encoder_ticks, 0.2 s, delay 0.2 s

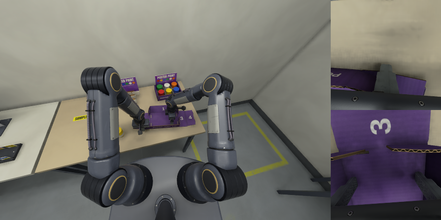R joints -6 66 11 88 -49 41 -41, 496 -57 15, 0 0 -100, -100 -6 0, 108. L joints -17 55 -17 114 -23 15 31, 400 155 20, 0 0 -100, -5 100 0, 0. Torso joints 584. Base. Head -1 55. Camera 43 -2 787, 57 -1 -82, -2 -100 0
1983,2804,2172,3046,1494,2518,1578,108,1860,2673,1851,3346,1787,2224,2406,0,584,0,0,2048,2032,2675

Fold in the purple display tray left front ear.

1983,2817,2165,3043,1487,2503,1584,108,1861,2714,1894,3210,1814,2326,2401,0,583,0,0,2048,2032,2675
